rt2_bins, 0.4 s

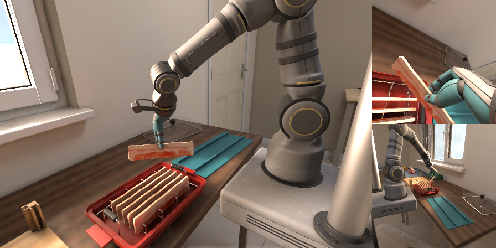R 392 162 146, -17 12 -98, 81 -55 -21, 1, tips 13 31 104, 18 45 105, 4 45 106. Base. Camera -16 537 410, 60 -73 -34, -78 -62 -3

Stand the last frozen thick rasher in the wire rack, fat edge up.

0 134 171 122 114 102 203 255 128 128 128 128 128 128 128 128 128 128 128 128
